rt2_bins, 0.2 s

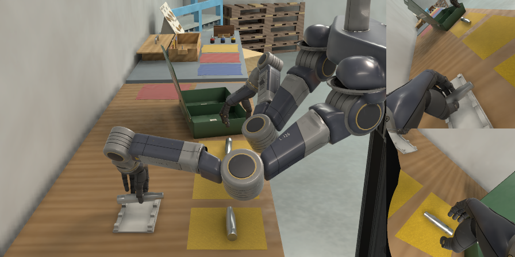R 330 -287 952, -1 0 -100, 100 0 -1, 50, tips 15 14 124, 21 79 126, 4 79 125, -12 80 122, -28 81 109. L 610 120 905, 0 0 -100, 1 100 0, 20, tips 16 -29 124, 22 -64 125, 5 -64 126, -12 -62 121, -28 -60 109. Base. Camera 387 1178 1542, 6 -92 -38, -100 -5 -4

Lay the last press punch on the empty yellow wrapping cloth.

0 128 128 128 128 128 128 122 128 128 128 128 128 128 128 128 128 128 128 128 128 128 128 128 128 135 128 128 128 241 128 128 128 128 128 128 128 128 128 128 128 128 128 128 128 128 128 128
